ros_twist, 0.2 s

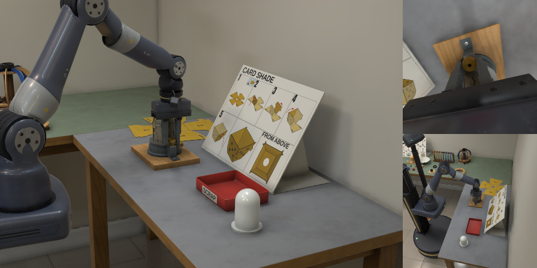R 514 173 73, -1 0 -100, -100 -8 1, 27. Camera -25 -1437 632, 35 89 -30, 93 -37 0

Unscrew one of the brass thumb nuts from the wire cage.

twist: {linear: {x: 0.000, y: -0.069, z: 0.002}, angular: {x: 0.00, y: 0.00, z: 0.00}}
gripper: {position: 0.026}
